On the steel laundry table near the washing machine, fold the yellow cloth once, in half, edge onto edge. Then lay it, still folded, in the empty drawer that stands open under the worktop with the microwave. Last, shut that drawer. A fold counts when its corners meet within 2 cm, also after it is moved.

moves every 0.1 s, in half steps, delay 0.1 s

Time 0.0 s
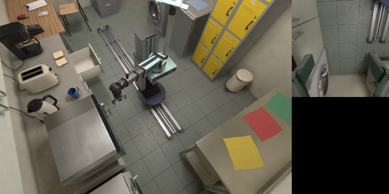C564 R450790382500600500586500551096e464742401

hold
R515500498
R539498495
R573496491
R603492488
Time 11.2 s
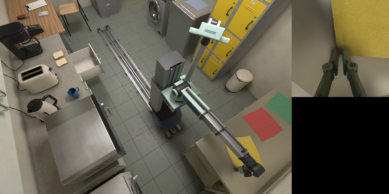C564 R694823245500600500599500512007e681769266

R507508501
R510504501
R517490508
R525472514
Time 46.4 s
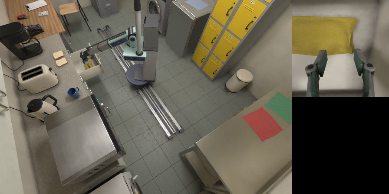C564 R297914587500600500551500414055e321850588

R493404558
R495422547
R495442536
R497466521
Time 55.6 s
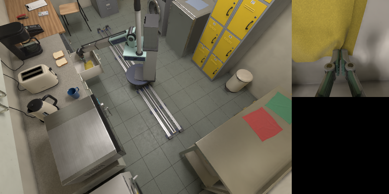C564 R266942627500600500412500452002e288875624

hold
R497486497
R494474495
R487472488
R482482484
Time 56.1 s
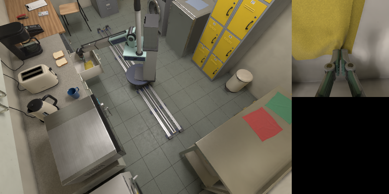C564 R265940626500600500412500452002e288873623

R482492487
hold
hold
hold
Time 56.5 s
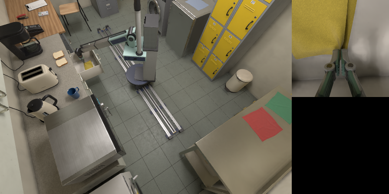C564 R263938624500600500412500452002e286871622

hold
R496512496
R491524495500500500518
R491524495
hold
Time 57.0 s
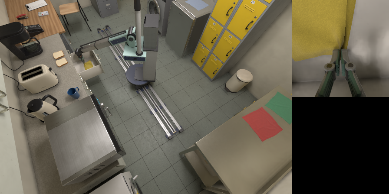C564 R262941624500600500412500452006e285873621

hold
R500500500500500500514
R500500500
hold
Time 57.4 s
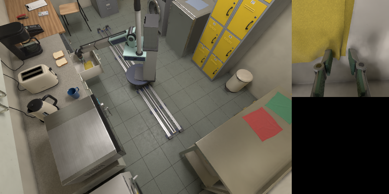C564 R262942623500600500412500452034e284874621

hold
R500496500
R501474499
R504446496500500500510
R516420488
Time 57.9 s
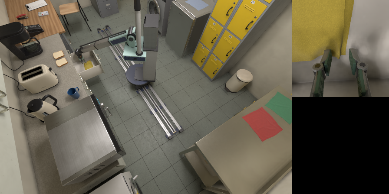C564 R262940623500600500412500452034e284873621

R529408477500500500516
R536418473
R533434476
R522462485
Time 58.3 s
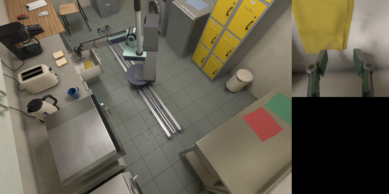C564 R266925620500600500412500452050e288861618

hold
R503494497
hold
hold
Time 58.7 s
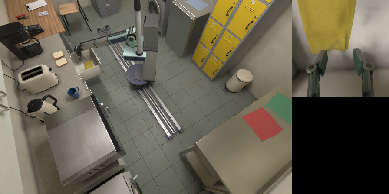C564 R268922618500600500412500452050e291856616

hold
R505518515500500500483
R511538532500500500460
R518560549500500500460
R521572554500500500460
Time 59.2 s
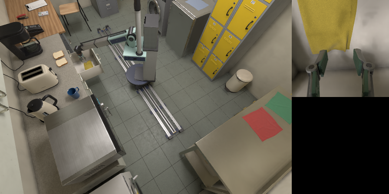C564 R269924620500600500412500452048e292858618

R515572546500500500470
R503564532
R491556513
R482548499
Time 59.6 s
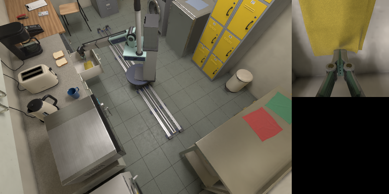C564 R271936628500600500412500452000e294868625

R476534491
R472520486
R471508484
R471502484
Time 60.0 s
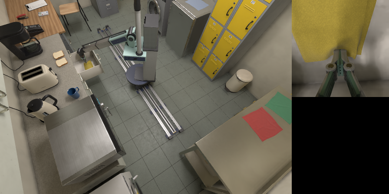C564 R268942628500600500412500452000e290874625

R471500484
R472498486
R478486488
R488468492
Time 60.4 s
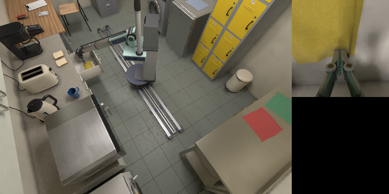C564 R263942625500600500412500452000e285875622

R503444497
R517426502
R533414508
R546412512
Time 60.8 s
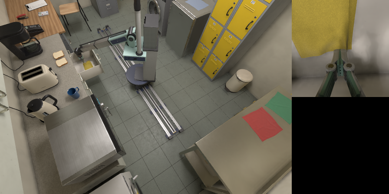C564 R262935624500600500412500452000e285868622

R546422512
R539440511
R523464507
hold
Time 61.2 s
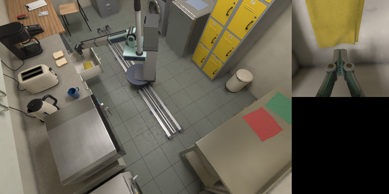C564 R269922626500600500412500452000e293856623

hold
hold
hold
R508486494500484503500
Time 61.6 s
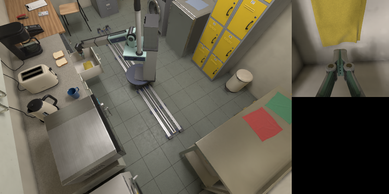C564 R271919627500600500412500452000e294854623

R517472491500470503500
R523460486502458504500
R526456486502452504500
R526456486502450504500
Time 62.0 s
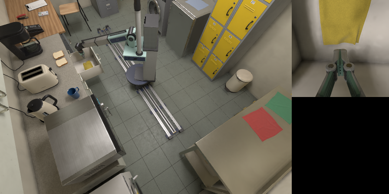C564 R273915625498600501422499438000e297850622

R526454486502450504500
R525456485500452506500
R525456485500452506500
R526456483500450506500
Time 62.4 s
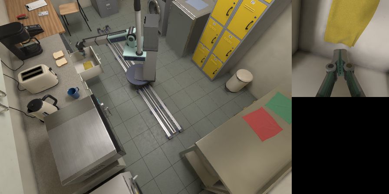C564 R278907623495600500443497418000e303843620

R526456483502450504500
R526454486502450504500
R526454486502452504500
R526454486502452504500
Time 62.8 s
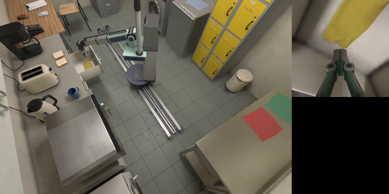C564 R282900620492600499469497405000e309837618

R526456483502452504500
R525456485502450504500
R525456485500450506500
R526456486500450506500
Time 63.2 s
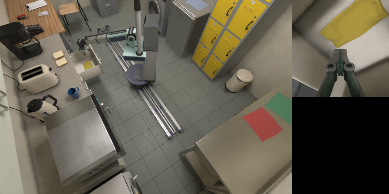C564 R286892617490599498497497400000e315830616

R526456486500452506500
R528458487502452504500
R528460490502452504500
R531462493502450504500
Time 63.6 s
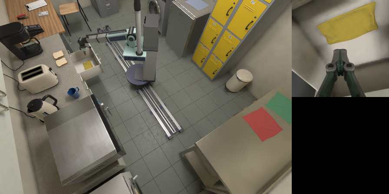C564 R291885615488599495525498403000e321823616

R534464498500452506500
R541466505499464510500
R550466513494476516500
R571466529488488522500
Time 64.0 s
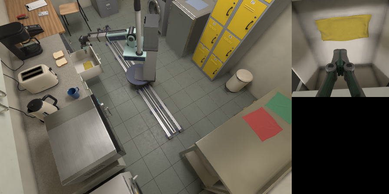C564 R297879615486599492548500413000e328818616

R591470545484496529500
R605482557480500533500
R608498563478500536500
R605520563476500538500
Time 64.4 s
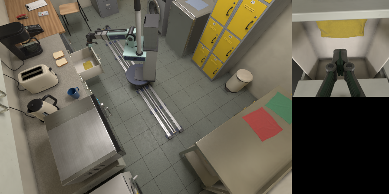C564 R312874622470594482551500414000e349815625

R601540562476500541500
R592556557475502542500
R579568547476502541500
R551582533480500536500
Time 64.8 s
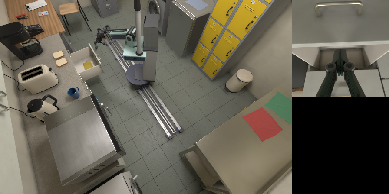C564 R328881632449580469551500414000e376824639

R523594516484500529500
R494594497488500522500
R474584484491500516500
R458558475493500510500
